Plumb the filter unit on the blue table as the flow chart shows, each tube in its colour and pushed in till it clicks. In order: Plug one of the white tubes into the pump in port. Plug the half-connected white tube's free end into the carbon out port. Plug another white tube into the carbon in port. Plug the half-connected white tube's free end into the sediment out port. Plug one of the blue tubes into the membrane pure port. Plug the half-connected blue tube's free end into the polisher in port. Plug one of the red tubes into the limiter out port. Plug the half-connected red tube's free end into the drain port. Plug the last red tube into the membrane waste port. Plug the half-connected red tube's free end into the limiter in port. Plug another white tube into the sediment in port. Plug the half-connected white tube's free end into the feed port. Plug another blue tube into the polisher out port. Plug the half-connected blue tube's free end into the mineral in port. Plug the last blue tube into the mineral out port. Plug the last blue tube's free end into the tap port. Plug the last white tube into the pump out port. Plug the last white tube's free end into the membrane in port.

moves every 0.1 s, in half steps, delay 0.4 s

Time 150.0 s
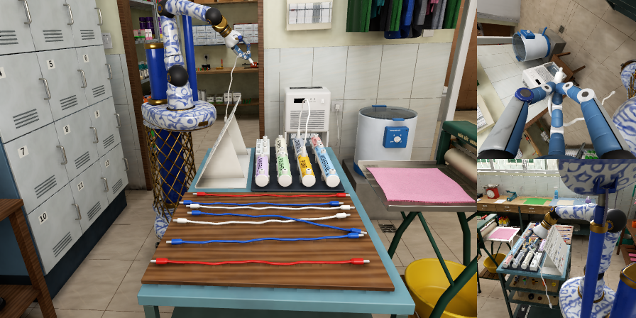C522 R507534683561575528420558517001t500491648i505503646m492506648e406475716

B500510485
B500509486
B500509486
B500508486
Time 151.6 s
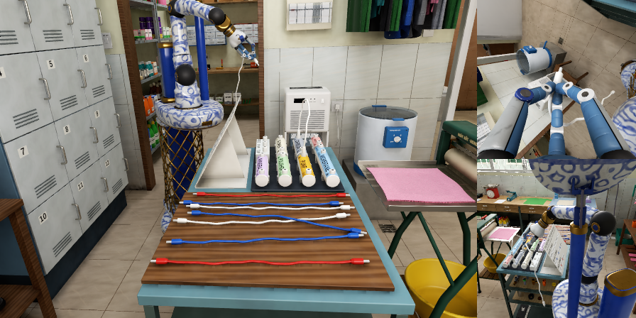C522 R513534676564575519424558528001t500491648i505503646m492506648e418475723

B500504495
B500504493
B500505492
B500506491
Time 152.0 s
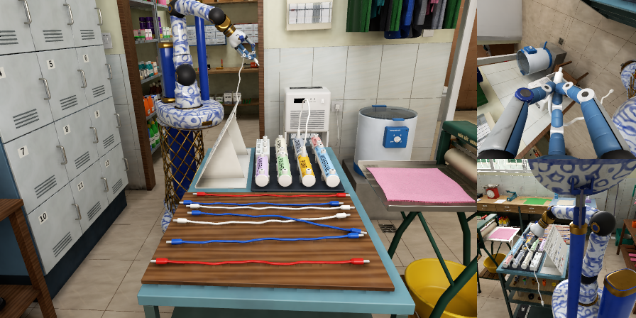C522 R513534675564575518424558529001t500491648i505503646m492506648e418475723

B500507489
B500507488
B500508487
B500509486
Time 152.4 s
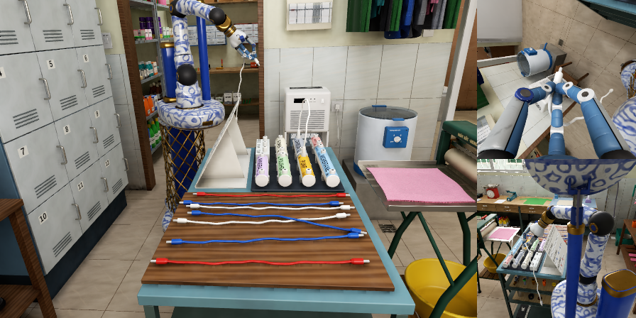C522 R514534675564575517424558530001t500491648i505503646m492506648e420475724

Rt500510495i494497496m511492493 B500509485
Rt500511494i493496495m512491492 B500509485
Rt500512494i492495495m514490492 B500510484
Rt500513493i491495494m514490490 B501511483
